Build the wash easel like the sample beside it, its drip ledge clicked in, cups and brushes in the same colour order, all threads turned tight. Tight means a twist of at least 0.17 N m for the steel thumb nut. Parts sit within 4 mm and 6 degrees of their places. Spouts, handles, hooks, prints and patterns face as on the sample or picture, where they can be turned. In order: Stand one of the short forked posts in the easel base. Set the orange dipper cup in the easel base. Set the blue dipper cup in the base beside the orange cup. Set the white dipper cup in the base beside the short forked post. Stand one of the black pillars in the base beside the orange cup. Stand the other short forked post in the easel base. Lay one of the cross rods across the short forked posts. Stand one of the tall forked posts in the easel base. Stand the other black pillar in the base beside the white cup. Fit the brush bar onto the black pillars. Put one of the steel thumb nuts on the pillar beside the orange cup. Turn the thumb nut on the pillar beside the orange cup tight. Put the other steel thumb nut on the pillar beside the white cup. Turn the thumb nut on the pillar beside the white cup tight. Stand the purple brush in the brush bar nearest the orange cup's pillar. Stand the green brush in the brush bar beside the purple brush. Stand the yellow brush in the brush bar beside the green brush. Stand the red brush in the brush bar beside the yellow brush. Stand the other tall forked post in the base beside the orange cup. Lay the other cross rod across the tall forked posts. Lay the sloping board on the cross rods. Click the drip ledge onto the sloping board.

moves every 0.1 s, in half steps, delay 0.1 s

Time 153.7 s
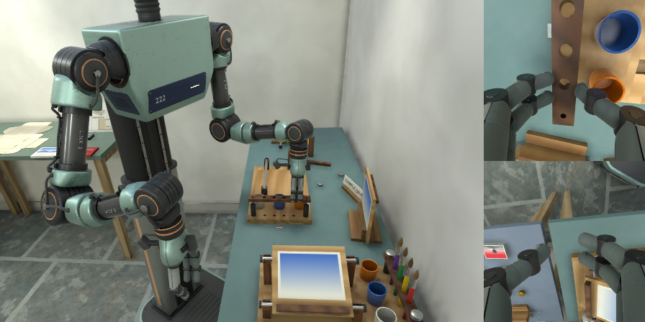C529 R458648372510599495518503598029t500476646i512523646m488523646e384615409 L535669480495599487513514598021t500519645i512481646m488481646e475623535

L498520501
L498520501
L498520501
L500512503
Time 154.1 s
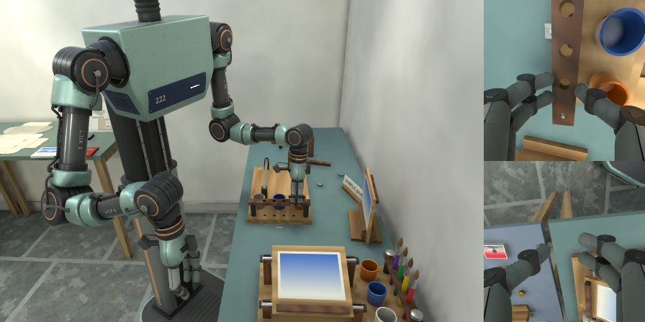C529 R458648372510599495518503598029t500476646i512523646m488523646e384615409 L535673480495599487513513598021t500519645i512481646m488481646e474623535

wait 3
Lt500490496i500508497m500509497
Lt500501500i500501500m500501500
Lt500502500i500499500m500499500
Lt500502500i500497500m500497500
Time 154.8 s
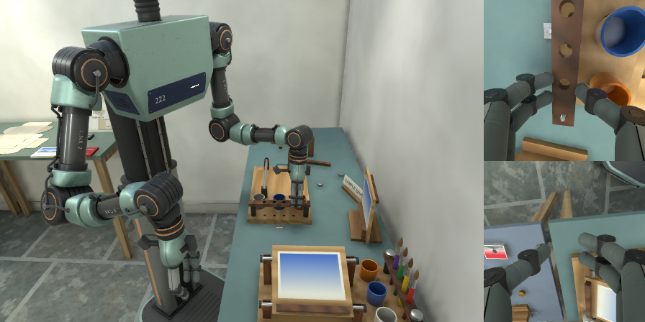C529 R457648372510599495518503598029t500476646i512523646m488523646e384615409 L535674480495599487513514598023t500520645i512480646m488481646e474623535

Lt500503500i500496500m500496500
Lt500503500i500496500m500496500
Lt500503500i500498500
Li500499500m500498500
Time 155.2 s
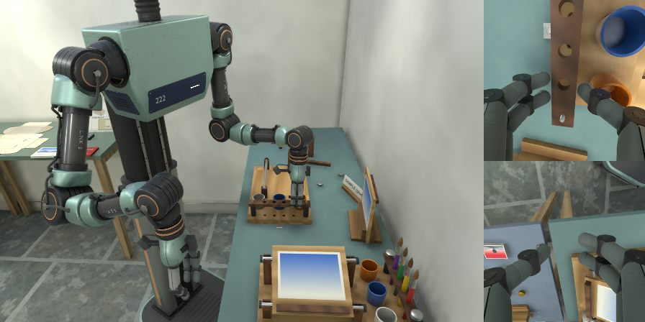C529 R458648372510599495518503598029t500476646i512523646m488523646e384615409 L535675480495599487513513598030t500524645i512476646m488477647e474623535

L500486503t500502500i500499500
L501466504
L502460506
hold
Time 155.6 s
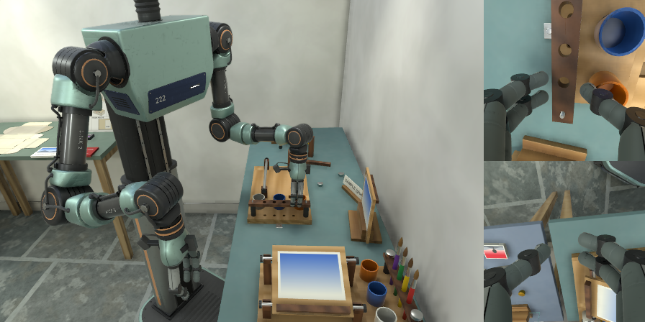C529 R457648372510599495518503598029t500476646i512523646m488523646e384615409 L535672480495599487513513598034t500526645i512475646m488475647e475623535

L500492503
hold
hold
L516492523503486500500t500499500i500501500m500502500
L537486545504470502500t500492498i500507498m500507498
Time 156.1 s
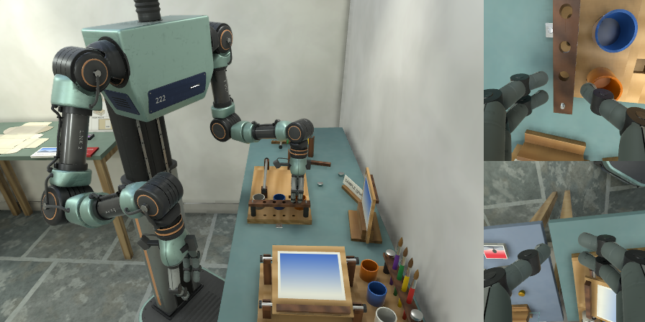C529 R458648372510599495518503598029t500476646i512523646m488523646e384615409 L535669480495599487513513598034t500526645i512475646m488475647e475623536

L556486568505460504500t500498500i500502500m500502500
L567490580505456504500t500490497i500508498m500508498
L571496585505456504500t500502501i500499501m500498501
L571498585505456504500i500498501
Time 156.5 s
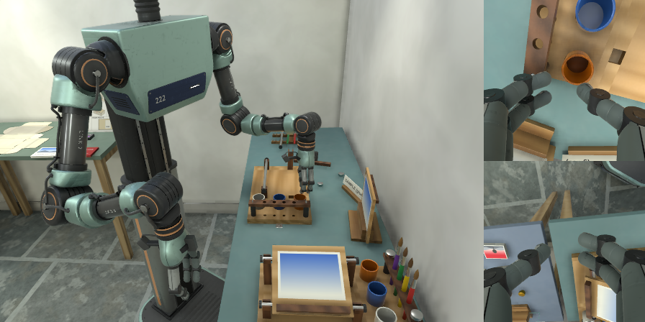C529 R458648372510599495518503598029t500476646i512523646m488523646e384615409 L545667492496599489489510599025t500521644i512479646m488480646e487620549

L569500583506454501500
L569502583506448501500
L568504582507446503500
L571502585505442504500
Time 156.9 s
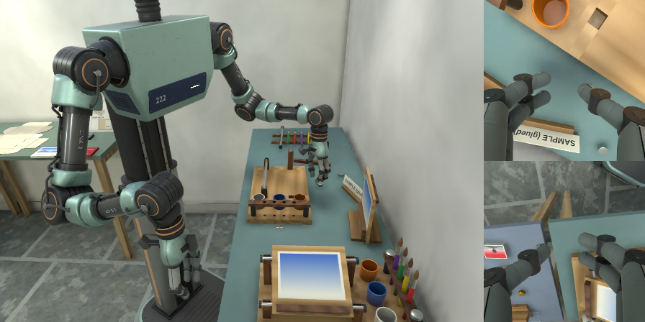C529 R458648372510599495518503598029t500476646i512523646m488523646e384615409 L560667509497600492457506590029t500523645i512478647m488477647e500612564

L569502583506442501500
L568502584506442501500
L569504583506444501500
L567504580504446499500
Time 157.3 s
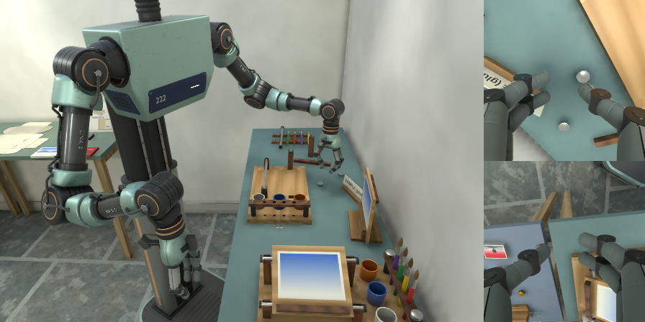C529 R458648372510599495518503598029t500476646i512523646m488523646e384615409 L575668526498600495424501565029t500524645i512477647m488477647e509603573

L568510582504442499500
L564520579504436499500
L555538566506432498500
L539554548506434498500
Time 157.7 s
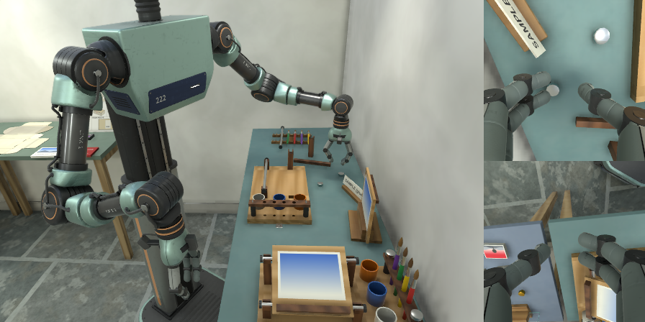C529 R458648372510599495518503598029t500476646i512523646m488523646e384615409 L589671543498600497404499528029t500524645i512477647m488477647e517598573

L524562530504448499500
L510556515503468498500
L501536504503486498500
hold
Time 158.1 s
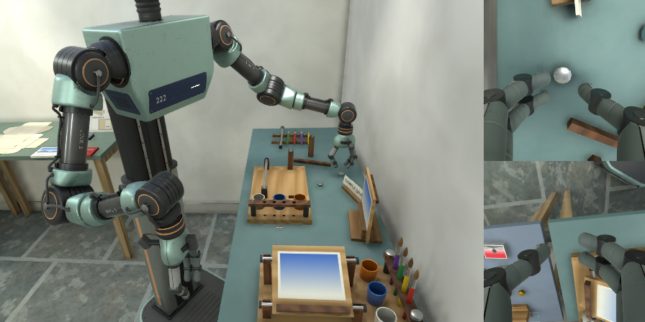C529 R458648372510599495518504598029t500476646i512523646m488523646e384615409 L595682550499600499400499492029t500524645i512477647m488477647e521599565

L497498500
hold
hold
hold
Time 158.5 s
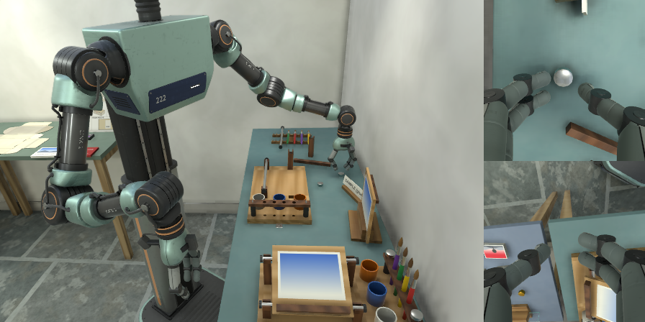C529 R458648372510599495518503598029t500476646i512523646m488523646e384615409 L595684551500600500400500490029t500524645i512477647m488477647e521600563

L499498498
hold
hold
L497496500
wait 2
L497512500
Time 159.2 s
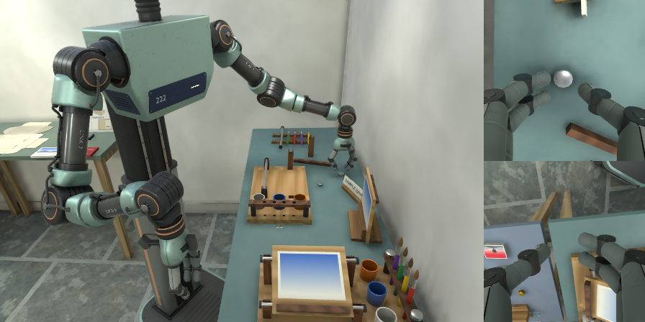C529 R458648372510599495518503598029t500476646i512523646m488523646e384615409 L595684550500600500400500490029t500524645i512477647m488477647e521600563

L496528498
L497536495
L497530500
L497516500
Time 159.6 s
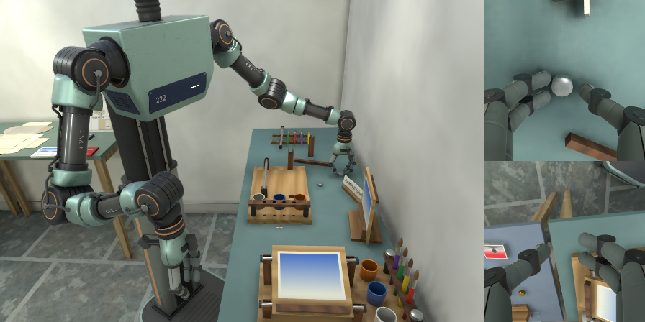C529 R458648372510599495518503598029t500476646i512523646m488523646e384615409 L595690550500600500400500490029t500524645i512477647m488477647e522601560

hold
L498498501
hold
hold
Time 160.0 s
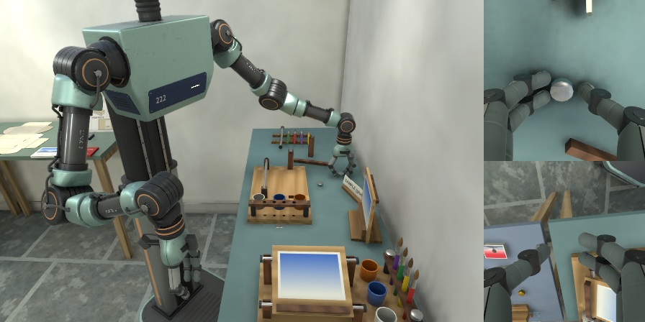C529 R458648372510599495518503598029t500476646i512523646m488523646e384615409 L595691550500600500400500490029t500524645i512477647m488477647e522601558

Lt500497500i500504500m500504500
Lt500496500i500505500m500505500
Lt500496500i500505500m500505500
Lt500496500i500505500m500505500
Lt500496500i500505500m500505500
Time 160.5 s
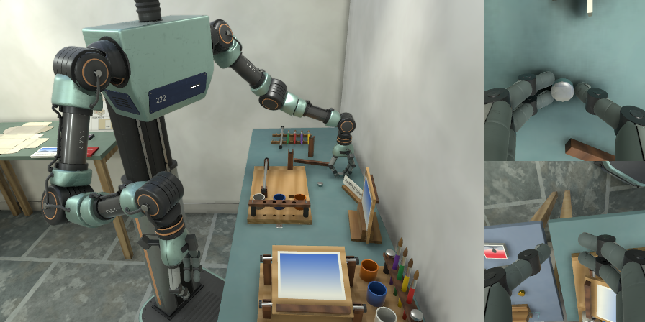C529 R458648372510599495518503598029t500476645i512523646m488523646e384615409 L595691550500600500400500490021t500520645i512482647m488482647e522601558

Lt500501500i500505500m500501500
Lt500499499i500501499m500502499
Lt500494498i500503498m500505498
Lt500489496i500506497m500507497
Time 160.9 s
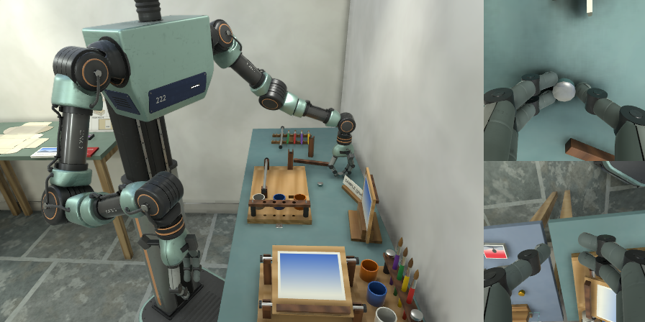C529 R458648372510599495518503598029t500476646i512523646m488523646e384615409 L595691550500600500400500490019t500520645i512485647m488483647e522601558

Lt500488496i500507497m500508497
Li500507498
Lt500491497
hold
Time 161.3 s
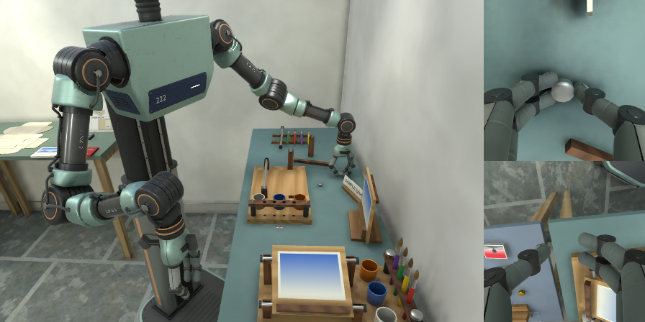C529 R458648372510599495518503598029t500476646i512523646m488523646e384615409 L595691550500600500400500490016t500517645i512485646m488484646e522601558

hold
L494472492499490498500
L486446480499480498500
L470426462500472500500
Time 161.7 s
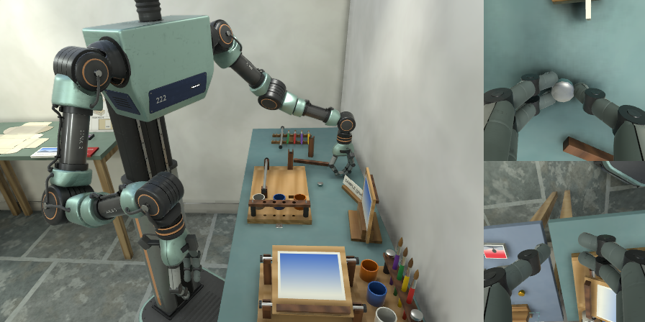C529 R458648372510599495518503598029t500476646i512523646m488523646e384615409 L595688549500600500401500486016t500517645i512485646m488484646e521601559

L456420445500466500500
L449418433500460500500
L449422428498454501500
L447430422498448501500
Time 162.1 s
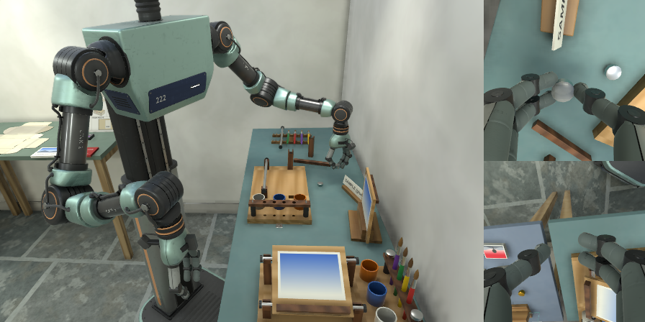C529 R458648372510599495518504598029t500476646i512523646m488523646e384615409 L587675539501600500406501466016t500517645i512485646m488484646e515602569

L442442419498444501500
L435458413498440501500
L434472412500440500500
L434486407500440500500
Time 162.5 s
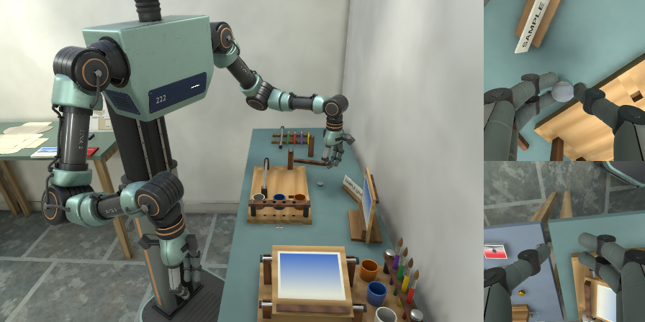C529 R458648372510599495518503598029t500476646i512523646m488523646e384615409 L576663523501600500426500433016t500517645i512485646m488484646e510605569

L433492403500440500500
L432496406498438501500
L432498406498436501500
L432498408500430500500
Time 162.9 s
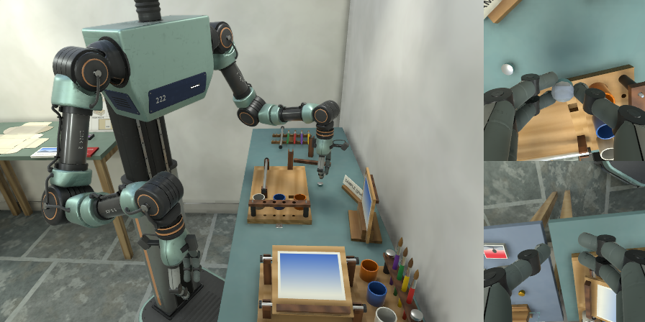C529 R458648372510599495518503598029t500476646i512523646m488523646e384615409 L561661501500600500465500406016t500517645i512485646m488484646e501615554

L435500409500426500500
L438506414500428500500
L443516420498432501500
L460526448500448500500
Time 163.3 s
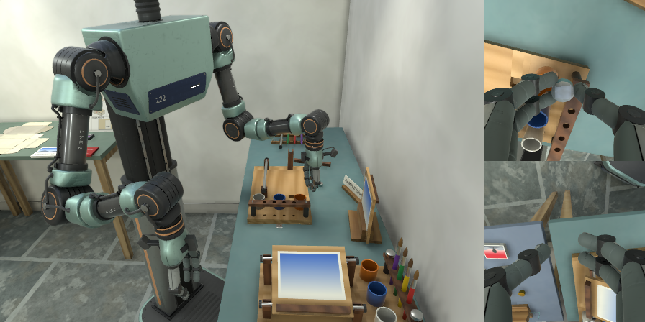C529 R458648372510599495518503598029t500476646i512523646m488523646e384615409 L550662485501600500509500400016t500517645i512485646m488484646e488621533

L481532477500468500500
L493524497500486500500
hold
hold
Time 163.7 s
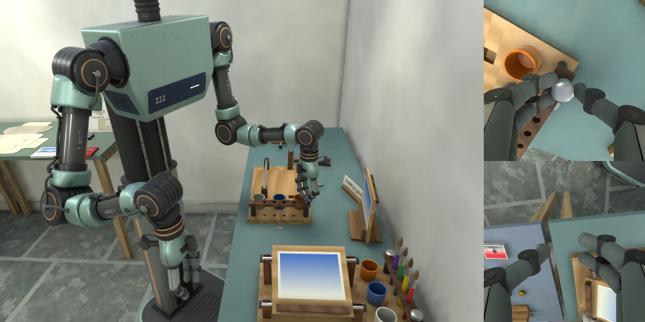C529 R457648372510599495518503598029t500476646i512523646m488523646e384615409 L544668478500600500535500406016t500517645i512485646m488484646e481622525

hold
hold
hold
hold
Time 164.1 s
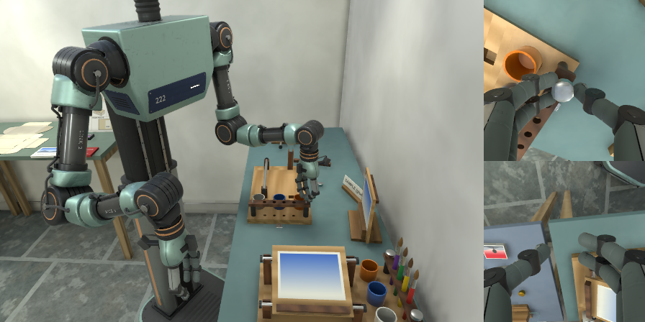C529 R457648372510599495518503598029t500476646i512523646m488523646e384615409 L544668478500600500535500406016t500517645i512485646m488484646e481622525

L501498504
hold
L500498503500498500500
hold
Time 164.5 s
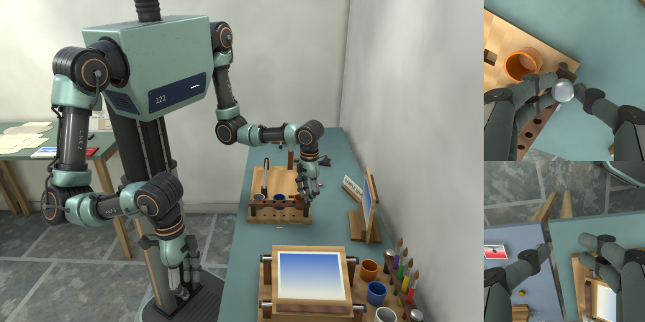C529 R458648372510599495518503598029t500476646i512523646m488523646e384615409 L544668478500600500535500406016t500517645i512485646m488484646e481622525

hold
L497500502493500497500
L497500502490500497500
L495500503490500497500
